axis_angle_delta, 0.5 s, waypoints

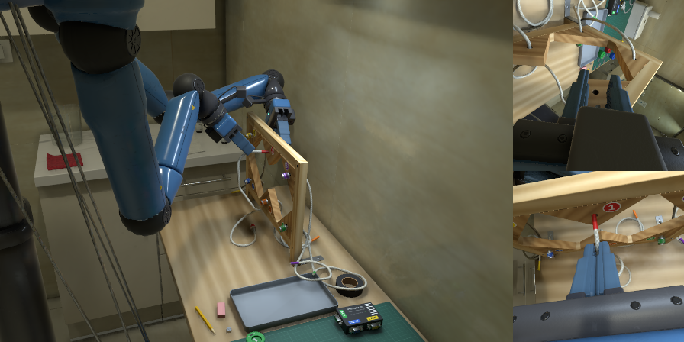R 466 26 260, 65 -9 -75, -13 -99 1, 5. L 578 25 248, -28 -79 -55, -8 -55 83, 25. Base. Camera -73 -957 731, 45 78 -43, 87 -49 2

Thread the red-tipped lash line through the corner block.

right position: 0.4 0.2 -1.0; rotation: -0.30 -0.93 -0.20 6.8; gripper: 0.0
left position: -0.2 -0.3 -0.2; rotation: 0.69 -0.16 -0.71 0.7
base: 0.0 0.0 0.0
